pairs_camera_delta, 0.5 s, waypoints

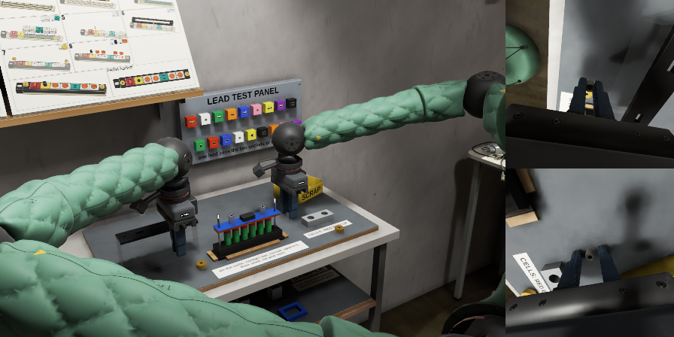R 98 117 1338, 3 92 38, -50 -32 81, 28. L -160 173 1073, 3 92 38, -49 -32 81, 12. Camera 656, -3 -92 -39

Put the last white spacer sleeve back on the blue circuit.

R: position x=+0 y=+0 z=+0 rotation rx=+0.2 ry=-0.2 rz=+0.4 grip=-19 | L: position x=+64 y=-84 z=+34 rotation rx=+0.0 ry=-0.1 rz=+0.1 grip=-2
